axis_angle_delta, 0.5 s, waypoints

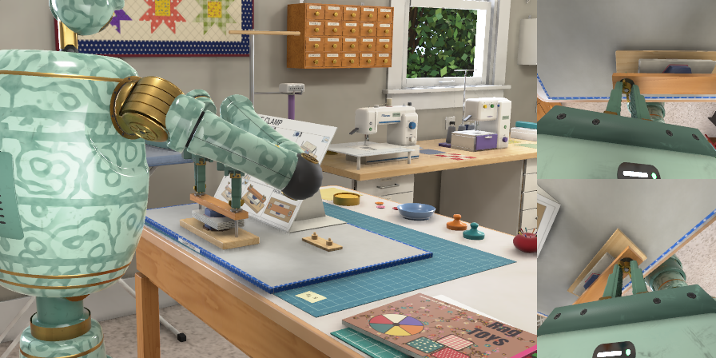R 362 -206 121, 0 1 -100, -85 -53 0, 16. L 444 -23 122, 1 1 -100, -60 -80 -1, 15. Base. Camera -865 -1137 484, 81 55 -20, 57 -82 1

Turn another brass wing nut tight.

right position: 0.0 0.0 0.0; rotation: 0.00 0.00 -1.00 37.5; gripper: 0.0
left position: 0.0 0.0 0.0; rotation: 0.00 0.00 -1.00 37.9; gripper: 0.0
base: 0.0 0.0 0.0
